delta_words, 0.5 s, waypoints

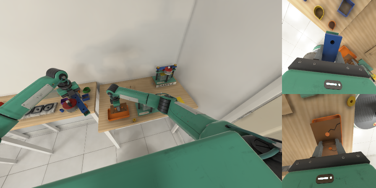R -192 682 449, 0 100 0, 25 0 -97, 43. L -463 532 423, -1 100 1, 71 0 70, 36. Base. Camera 1586, 0 75 66, 100 0 0

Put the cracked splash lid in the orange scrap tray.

R left 11 down 31 near 3 tipaway 0 close 10 L up 2 tipaway 0 close 10 B500500500
